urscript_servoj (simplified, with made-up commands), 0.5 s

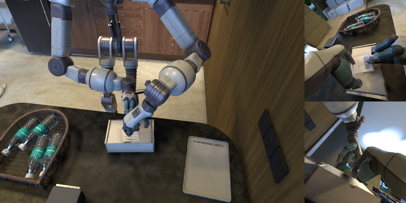R joints 37 13 -80 97 -72 -74 94, 577 179 111, 86 7 -50, 50 4 87, 0, tips 22 50 152, 27 64 154, 9 56 78. L joints 44 41 -34 97 68 -78 -29, 643 224 119, -15 9 -99, -49 86 15, 43, tips 22 -15 153, 21 -102 155, 8 -54 93. Torso joints 538. Base. Camera 1261 335 910, -72 -5 -70, -7 100 0
right: servoj([0.6467, 0.2354, -1.3899, 1.6910, -1.2637, -1.2905, 1.6391])
right: rq_move(255)
right: set_thumb([0.022, 0.050, 0.152])
right: set_index([0.027, 0.064, 0.154])
right: set_middle([0.009, 0.056, 0.078])
left: servoj([0.7730, 0.7205, -0.5897, 1.6920, 1.1868, -1.3593, -0.4982])
left: rq_move(164)
left: set_thumb([0.022, -0.015, 0.153])
left: set_index([0.021, -0.102, 0.155])
left: set_middle([0.008, -0.054, 0.093])
set_torso([0.538])
set_base([0.000, 0.000, 0.0000])

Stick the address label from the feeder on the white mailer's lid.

right: servoj([0.6471, 0.2354, -1.3899, 1.6911, -1.2627, -1.2899, 1.6383])
right: rq_move(254)
right: set_thumb([0.025, 0.063, 0.147])
right: set_index([0.028, 0.050, 0.148])
left: servoj([0.7567, 0.7168, -0.5923, 1.6824, 1.1781, -1.3362, -0.5117])
left: rq_move(163)
left: set_thumb([0.021, -0.015, 0.153])
left: set_index([0.022, -0.102, 0.155])
